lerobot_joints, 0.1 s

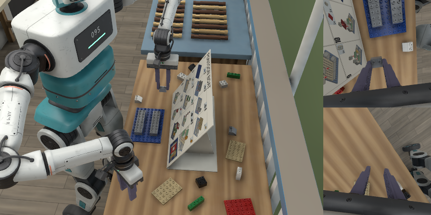R joints 66 61 -83 113 -106 82 -14, 400 -279 82, 0 0 -100, -92 40 0, 39. L joints 90 66 -121 140 65 -71 7, 270 250 79, 0 1 -100, -94 -34 0, 30. Torso joints 391. Base. Camera 769 -745 1067, -32 63 -71, 90 44 -1
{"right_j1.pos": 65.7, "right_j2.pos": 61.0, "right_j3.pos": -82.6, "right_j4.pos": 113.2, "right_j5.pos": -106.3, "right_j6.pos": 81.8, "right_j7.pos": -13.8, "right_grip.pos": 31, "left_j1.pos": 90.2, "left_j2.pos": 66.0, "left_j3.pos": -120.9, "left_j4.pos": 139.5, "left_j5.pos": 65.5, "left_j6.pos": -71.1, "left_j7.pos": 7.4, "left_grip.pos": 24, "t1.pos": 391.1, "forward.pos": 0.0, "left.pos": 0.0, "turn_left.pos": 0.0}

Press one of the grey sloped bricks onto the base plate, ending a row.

{"right_j1.pos": 65.8, "right_j2.pos": 61.0, "right_j3.pos": -82.6, "right_j4.pos": 113.2, "right_j5.pos": -106.2, "right_j6.pos": 81.7, "right_j7.pos": -13.8, "right_grip.pos": 31, "left_j1.pos": 86.7, "left_j2.pos": 54.2, "left_j3.pos": -119.4, "left_j4.pos": 136.9, "left_j5.pos": 64.2, "left_j6.pos": -70.2, "left_j7.pos": 18.2, "left_grip.pos": 0, "t1.pos": 391.3, "forward.pos": -0.2, "left.pos": 0.0, "turn_left.pos": 0.0}
